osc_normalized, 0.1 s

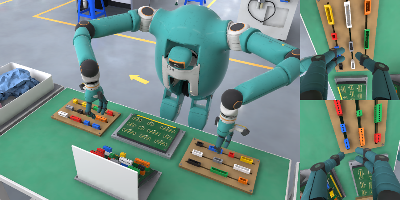R 523 -236 97, -4 1 -100, -99 15 4, 26, tips 0 -22 145, 12 21 147, -12 21 147. L 473 314 96, -4 0 -100, 99 -15 -4, 25, tips 0 22 146, 12 -21 146, -12 -21 146. Base. Camera 1302 399 880, -73 -35 -58, -44 90 2

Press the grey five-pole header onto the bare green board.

[0.004, -0.003, -0.047, -0.001, 0.001, 0.054, 0.59, 0.000, 0.000, 0.000, 0.000, 0.000, 0.000, 0.000, 0.000, 0.000, 0.000, -0.001, -0.042, 0.001, 0.000, 0.048, 0.60, 0.000, 0.000, 0.000, 0.000, 0.000, 0.000, 0.000, 0.000, 0.000, 0.000, 0.000, 0.000]
